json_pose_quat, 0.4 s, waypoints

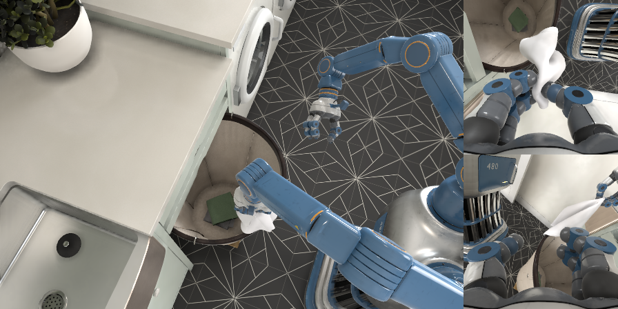R 436 -251 822, -17 92 -36, 80 35 50, 48, tips 0 -35 116, 15 35 117, -15 35 117. L 557 76 889, 1 0 -100, -99 -10 -1, 3, tips 0 11 113, 18 -14 115, -14 -15 116. Camera 467 377 1898, 19 -39 -90, -93 -36 -4
{"right": {"position": [0.436, -0.251, 0.822], "rotation": [0.316, -0.331, -0.757, -0.467], "gripper": 0.048, "thumb": [0.000, -0.035, 0.116], "index": [0.015, 0.035, 0.117], "middle": [-0.015, 0.035, 0.117]}, "left": {"position": [0.557, 0.076, 0.889], "rotation": [0.003, -0.743, 0.670, -0.001], "gripper": 0.003, "thumb": [0.000, 0.011, 0.113], "index": [0.018, -0.014, 0.115], "middle": [-0.014, -0.015, 0.116]}}

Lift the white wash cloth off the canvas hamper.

{"right": {"position": [0.414, -0.252, 0.828], "rotation": [0.393, -0.409, -0.587, -0.578], "gripper": 0.045, "thumb": [0.000, -0.034, 0.115], "index": [0.015, 0.033, 0.118], "middle": [-0.015, 0.033, 0.118]}, "left": {"position": [0.537, 0.052, 0.952], "rotation": [-0.001, -0.870, 0.492, -0.001], "gripper": 0.000, "thumb": [0.000, 0.002, 0.107], "index": [0.015, -0.005, 0.110], "middle": [-0.015, -0.006, 0.110]}}
